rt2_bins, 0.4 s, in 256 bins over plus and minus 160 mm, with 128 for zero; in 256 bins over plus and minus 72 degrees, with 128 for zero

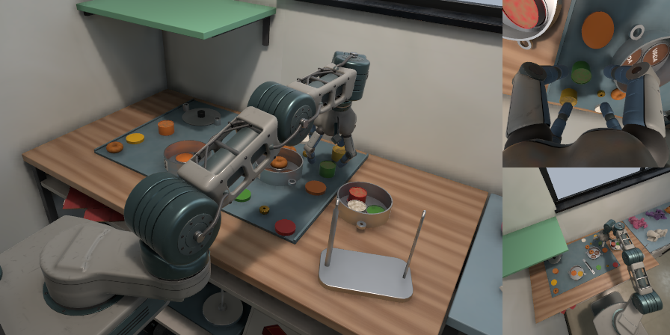R 711 -155 85, 21 16 -96, 29 93 22, 87, tips 0 -53 157, 53 0 157, 0 53 157, -53 0 157. Base. Camera -223 -524 667, 70 46 -55, 56 -83 2

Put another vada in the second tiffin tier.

0 158 195 125 123 134 97 116 128 128 128 128 128 128 128 128 128 128 128 128 128 128 128
